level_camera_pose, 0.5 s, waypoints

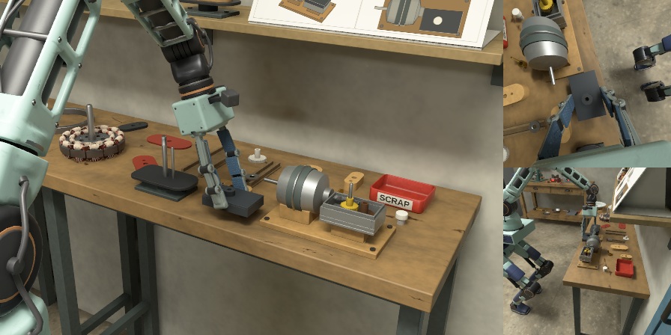R -33 458 952, 30 94 -18, -50 -1 -87, 59. Base. Camera 511, 1 40 92, 100 -2 0
R492615488530594482450499413059 B500500500

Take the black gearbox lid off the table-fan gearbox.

R492622488530594483450500413049
